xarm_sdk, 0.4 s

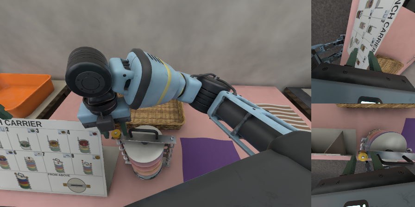R 385 29 1043, 0 1 -100, -11 -99 -1, 42. L 439 279 1131, 0 0 -100, 97 -25 0, 32. Base. Head -18 46. Camera 162 -25 1370, 66 -22 -72, -31 -95 0
right.set_servo_cartesian([384.9, 29.3, 1042.9, -179.4, -0.2, -6.4])
right.set_gripper_position(327)
left.set_servo_cartesian([439.4, 279.2, 1131.4, -179.9, 0.1, 75.8])
left.set_gripper_position(250)
base.move(0.0, 0.0, 0.0)
head.move(-18.1, 45.8)

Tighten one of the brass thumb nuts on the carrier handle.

right.set_servo_cartesian([384.1, 29.7, 1042.8, -179.4, -0.3, 39.9])
left.set_servo_cartesian([439.5, 279.2, 1131.4, -179.9, 0.1, 75.8])
base.move(0.1, -0.1, 0.0)
